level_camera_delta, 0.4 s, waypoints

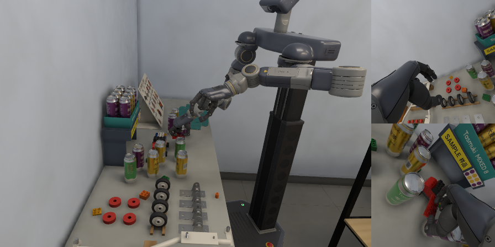R 8 647 1237, -2 99 17, -99 0 -16, 19, tips 17 23 106, 17 71 107, 7 45 65, -10 43 57, -22 41 52. L 76 374 906, -36 93 -10, 89 37 24, 41, tips 15 -19 124, 24 -75 126, 7 -75 126, -10 -40 66, -21 -39 60. Base. Camera 1568, 3 42 91, 100 -6 0

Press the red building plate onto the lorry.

R413484496500519499496t500502500i500497499m500500500r501500501l500500500 L498501500500500500501t500501500i500500500m500500500r500500500l500500500 B500500500
